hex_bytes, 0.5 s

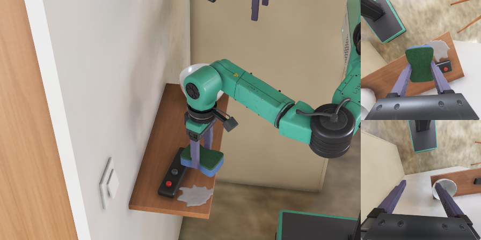R 211 824 1411, 0 100 0, -42 0 -91, 80. L 35 1005 1003, 0 100 0, -54 0 -84, 47. Camera 2027, -1 66 75, 100 2 0

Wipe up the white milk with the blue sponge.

8008008008008008000008F690B94D7F67F858E6D2
